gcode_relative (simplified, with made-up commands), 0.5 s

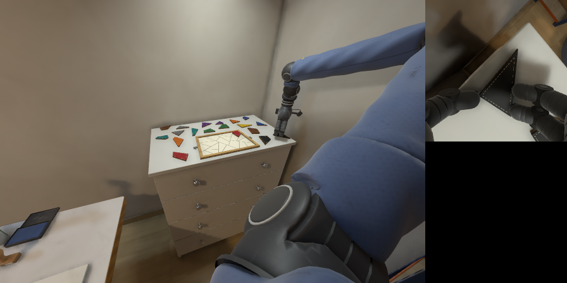R 275 -938 9, 0 1 -100, -17 99 1, 40, tips 0 -33 160, 15 30 161, -15 30 161. Base. Head -51 32. Camera 107 -79 433, 54 -66 -53, -78 -63 0

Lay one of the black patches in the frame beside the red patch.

G91 G1 X0.9 Y1.3 Z11.7 A0.1 B0.1 C-0.5 S25.4
M100 (thumb) 0.0 3.0 -1.9
M100 (index) 0.0 -2.0 -1.0
M100 (middle) 0.0 -2.0 -1.0
